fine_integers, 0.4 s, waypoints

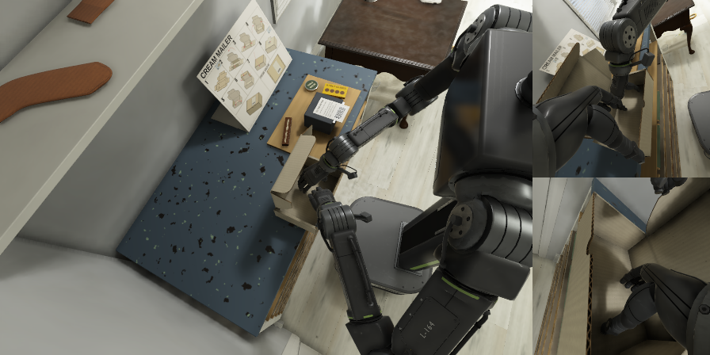R 388 22 820, 5 -5 -100, 71 71 0, 71, tips 12 -2 105, 17 82 105, 4 81 105, -10 82 102, -23 81 89. L 325 135 950, -3 4 -100, -51 86 5, 81, tips 13 9 104, 18 -88 105, 4 -88 105, -11 -88 102, -24 -87 86. Base. Camera 313 391 1759, 25 -34 -91, -94 -31 -14
38809,2160,81982,11812,28437,-411,7097,1238,-225,10462,1741,8153,10500,367,8110,10496,-1043,8201,10242,-2309,8094,8937,32516,13499,95034,8228,-30127,-798,8060,1297,867,10386,1793,-8760,10478,388,-8753,10522,-1069,-8784,10235,-2355,-8686,8628,0,0,0

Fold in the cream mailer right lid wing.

34378,-362,90982,12406,29404,396,7325,1291,-455,10458,1721,8296,10499,344,8317,10490,-1041,8351,10237,-2332,8333,8824,32579,13309,95034,8230,-30156,-715,8060,1312,839,10426,1793,-8649,10482,386,-8726,10526,-1081,-8797,10242,-2346,-8670,8637,-12,-10,2
